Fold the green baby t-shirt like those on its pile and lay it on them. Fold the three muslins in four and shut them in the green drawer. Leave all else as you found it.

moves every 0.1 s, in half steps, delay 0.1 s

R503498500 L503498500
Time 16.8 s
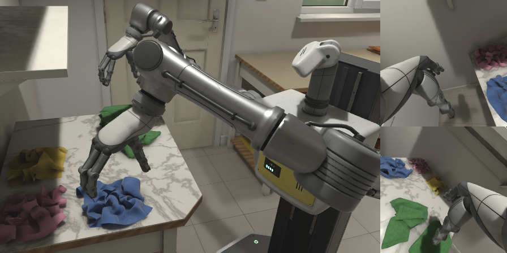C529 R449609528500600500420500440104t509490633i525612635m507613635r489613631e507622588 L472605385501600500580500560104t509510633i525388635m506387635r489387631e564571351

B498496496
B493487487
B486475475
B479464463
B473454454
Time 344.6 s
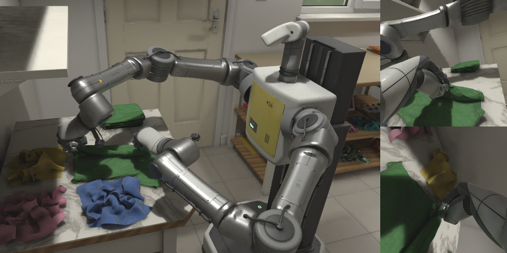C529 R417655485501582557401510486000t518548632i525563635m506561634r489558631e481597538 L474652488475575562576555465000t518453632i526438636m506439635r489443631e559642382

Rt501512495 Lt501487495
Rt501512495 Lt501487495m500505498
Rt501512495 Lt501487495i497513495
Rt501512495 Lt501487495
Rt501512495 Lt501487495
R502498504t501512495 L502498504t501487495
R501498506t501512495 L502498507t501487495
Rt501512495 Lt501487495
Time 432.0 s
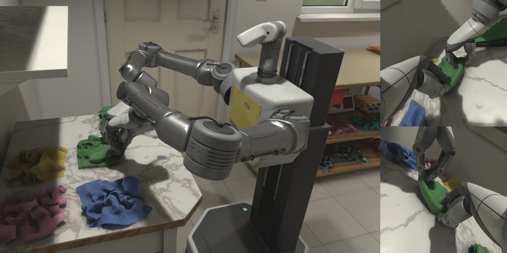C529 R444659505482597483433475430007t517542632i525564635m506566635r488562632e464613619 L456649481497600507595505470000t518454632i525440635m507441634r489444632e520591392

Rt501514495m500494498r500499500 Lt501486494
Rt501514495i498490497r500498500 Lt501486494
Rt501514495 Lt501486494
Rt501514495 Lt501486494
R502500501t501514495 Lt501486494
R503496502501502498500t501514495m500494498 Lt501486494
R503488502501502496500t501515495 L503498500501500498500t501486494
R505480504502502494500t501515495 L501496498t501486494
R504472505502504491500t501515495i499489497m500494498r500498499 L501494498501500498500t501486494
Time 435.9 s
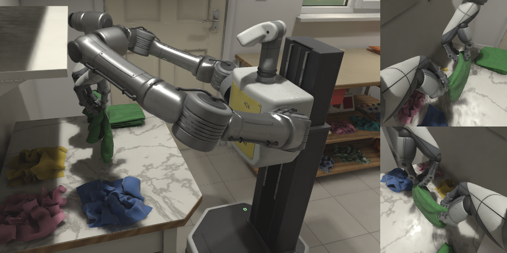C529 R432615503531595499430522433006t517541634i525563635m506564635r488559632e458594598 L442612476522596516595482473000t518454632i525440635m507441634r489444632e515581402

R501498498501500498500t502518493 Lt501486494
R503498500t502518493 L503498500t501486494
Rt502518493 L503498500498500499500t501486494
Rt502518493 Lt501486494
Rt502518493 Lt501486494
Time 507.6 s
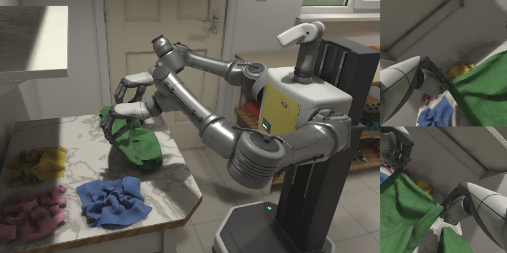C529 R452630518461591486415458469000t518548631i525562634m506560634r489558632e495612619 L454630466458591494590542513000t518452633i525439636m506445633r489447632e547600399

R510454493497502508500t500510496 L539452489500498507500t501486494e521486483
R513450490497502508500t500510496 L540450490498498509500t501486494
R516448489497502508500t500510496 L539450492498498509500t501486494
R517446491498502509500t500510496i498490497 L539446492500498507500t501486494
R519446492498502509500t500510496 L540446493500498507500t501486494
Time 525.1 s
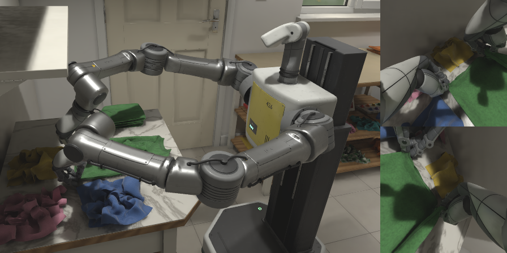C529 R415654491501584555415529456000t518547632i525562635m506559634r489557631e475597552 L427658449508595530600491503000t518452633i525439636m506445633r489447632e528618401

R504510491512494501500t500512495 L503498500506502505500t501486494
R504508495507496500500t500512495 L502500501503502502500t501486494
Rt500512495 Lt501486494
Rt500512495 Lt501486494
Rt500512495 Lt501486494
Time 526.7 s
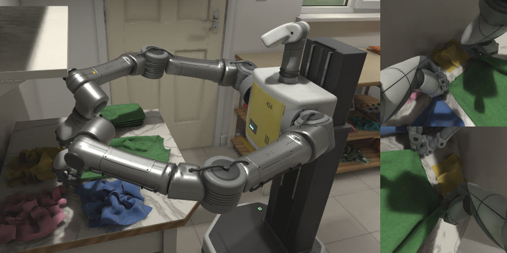C529 R416656490499580559416531456000t518547632i525562635m506559634r489557631e475598549 L427658449507594533600493501000t518452633i525439636m506445633r489447632e528620400

R502504504491502498500t500512495 Lt501486494
R501506506487504497500t500512495 Lt501486494
R500504507486504499500t500510496i499491497 L502498504t501486494
R501502506486502499500t500508497m500498500 L502498504501500498500t501486494
R502500501488500499500t500507498i499493498m500499500r500501500 Lt501486494
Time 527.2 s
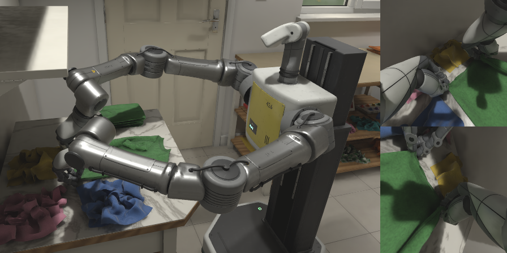C529 R416658490500585552415528455000t518547632i525562635m506559634r489557631e474599553 L427657450507594533600493501000t518452633i525439636m506445633r489447632e529619400

R502498501491500498500t499500500i499496499m500501501r500503500 Lt501486494
Rt498491502i499502500m500506501r500508500 Lt501486494
R503498500496500499500m500504501r500505500 Lt501486494
R503498500494500498500t498489502i500504501m500505501r500506500 Lt501486494
Rt499494501 Lt501486494
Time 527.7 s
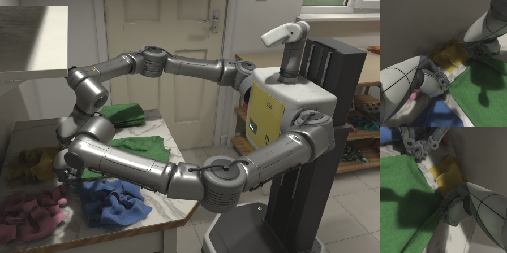C529 R416658489502588547416526453007t517539634i524563635m506563635r489563631e474600556 L427657450507594533600492501000t518452633i525439636m506445633r489447632e528619400

R505492504491500498500t499496500i500504500m500504500r500504500 Lt501486494
R506486505484498498500 L502498501496498499500t501486494
R509476512477496497500t500498500r500502500 L502498501492496497500t501486494
R512464517474494498500i500502500m500501500 L502496504491496496500t501486494
R514454521474496498500t499497500i500503500m500503500r500504500 L502496504491494496500t501486494
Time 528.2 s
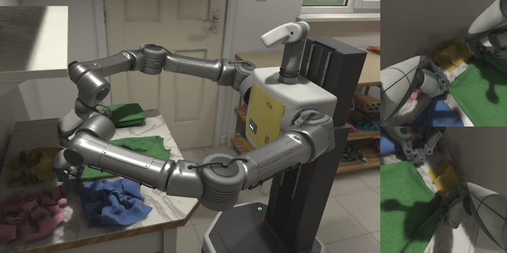C529 R417655490502594535417521448017t516534634i525567635m506567635r489568631e473600563 L427658450508595530599490503000t518452633i525439636m506445633r489447632e528618401

R515450517476496499500r500503500 L502496504490496497500t501486494
R513460513481496498500t499497500i500503500m500503500r500503500 L502498501492496497500t501486494
R510474510488498499500t499496500i500504500m500504500r500504500 Lt501486494
R505486506493500500500 Lt501486494
Lt501486494
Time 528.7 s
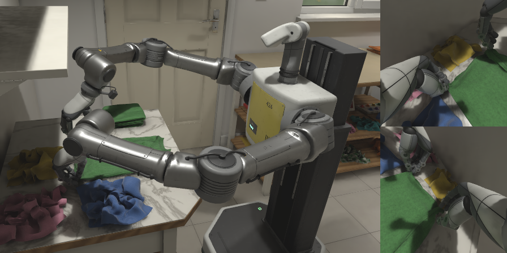C529 R420646493502598519419513443027t515529634i525572635m506572635r489573631e473598577 L427657450510596525599488507000t518452633i525439636m506445633r489447632e526615403

Lt501486494
Lt501486494
Lt501486494
Lt501486494
R507496500500498500500t500499500m500501500 L503498502497500500500t501486494
R517492501498496499500 Lt501486494
R536488500496492499500t500498500i500502500m500502500r500501500 L503496502496498499500t501486494
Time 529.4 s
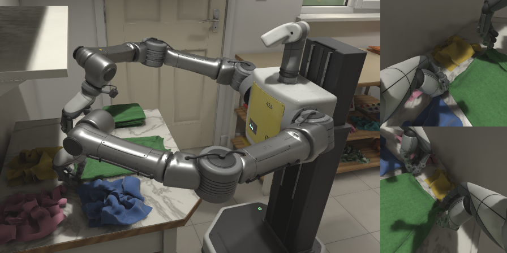C529 R420645493502598518419513442030t515528634i525574635m506574635r489574631e473598579 L427658450510597524599488507000t518452633i525439636m506445633r489447632e526615403

R560484498493488500500m500501500 L502496501494496498500t501486494
R579480495490484500500t500498500i500503500m500502500r500503500 L502496501492496497500t501486494
R590478491488482499500 L502498501491496496500t501486494
R594478486487480497500t500497500i500503500m500503500r500503500 L500498503488496496500t501486494
R593482481487478497500 L502498504488496496500t501486494
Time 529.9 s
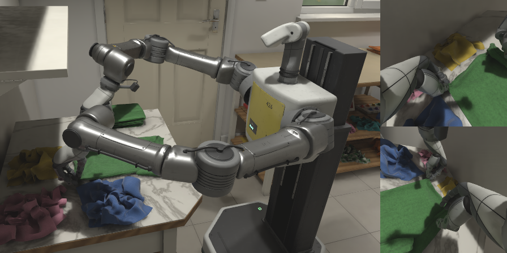C529 R438641491500599510427507432035t514525634i525577635m506576635r489577632e474597587 L427657450512598519598486511000t518452633i525439636m506445633r489447632e525612405

R590486478487478497500t500497500i500502500m500503500r500502500 L503500502488494496500t501486494
R583492473488478499500r500502500 L502498501490494497500t501486494
R580496468488478499500i500501500 L502498501491496496500t501486494
R579500460492478501500t500499500 L502498501492496497500t501486494
R578504451494478501500 L502498501494496498500t501486494
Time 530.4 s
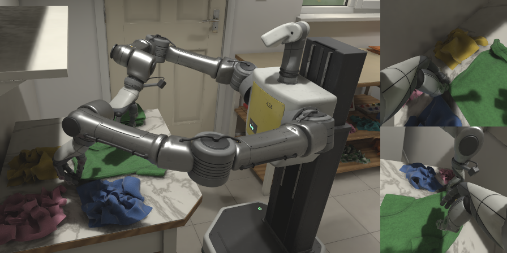C529 R459639484500600500442499418041t514522634i525579635m506580635r489580632e475598591 L427657450515598510597483516000t518452633i525439636m506445633r489447632e522608409

R579506442494478501500 L502498501496498499500t501486494
R576510440494478501500 L502498501496498499500t501486494
R571512441493478502500 L502498501494496498500t501486494
R564514446493478502500 L502498501494496498500t501486494
R554516456496478502500 L503498502494496498500t501486494
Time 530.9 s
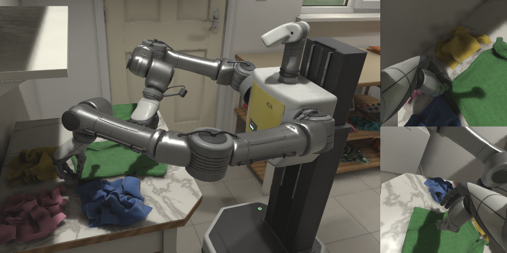C529 R478642469498600495459494409041t514522634i525579635m506580635r489580632e473600581 L427657450516598506596483520000t518452633i525439636m506445633r489447632e521607412

R542520464496480502500 L503496502496498499500t501486494
R532522474497484500500 Lt501486494
R526526482497488500500 L502498501497500500500t501486494
R516528489498490499500 Lt501486494
R510526493500492500500 Lt501486494
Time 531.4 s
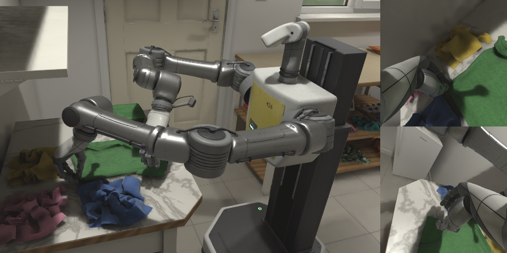C529 R487648461498600492473492404041t514522634i525579635m506580635r489580632e471605573 L427657450517599503596483522000t518452633i525439636m506445633r489447632e520605413

R507518498 Lt501486494
R504510501500498500500 Lt501486494
Lt501486494
Lt501486494
Lt501486494
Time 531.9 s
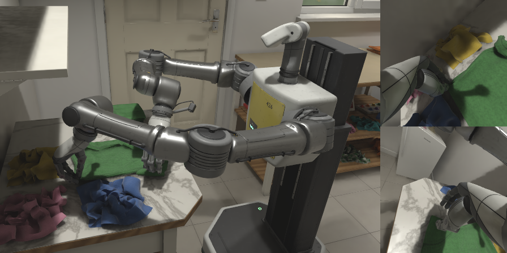C529 R488651461498600492476492403041t514522634i525579635m506580635r489580632e471608572 L427657450517599503596483522000t518452633i525439636m506445633r489447632e520605413

Lt501486494
R502502501 Lt501486494
R503506502499498502500 Lt501486494
R505516504499494502500 Lt501486494
R504526505499492502500 Lt501486494
R504528505500492500500 Lt501486494
R504522505500494500500 Lt501486494
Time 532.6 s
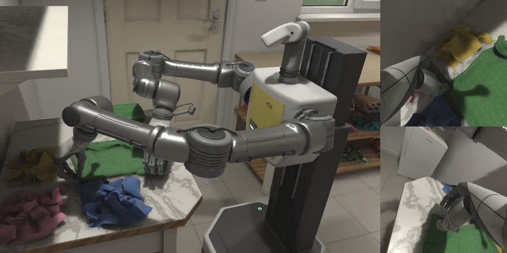C529 R488655461498600491480491402041t514522634i525579635m506580635r489580632e471611573 L427657450517599503596483522000t518452633i525439636m506445633r489447632e520605413

R503512502 Lt501486494
R504504501 Lt501486494
Lt501486494
Lt501486494
Lt501486494
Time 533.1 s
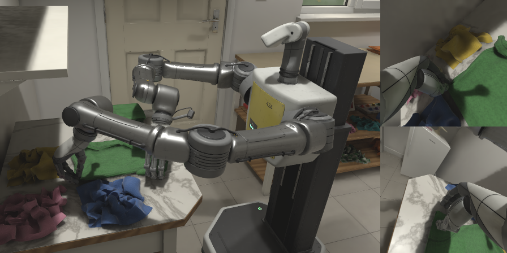C529 R488658462498600491482491402041t514522634i525579635m506580635r489580632e471613574 L427657450517599503596483522000t518452633i525439636m506445633r489447632e520605413

Lt501486494
R502500501 Lt501486494
R502502501 Lt501486494
Lt501486494
Lt501486494
R503502500 Lt501486494
Lt501486494
R500504500 Lt501486494
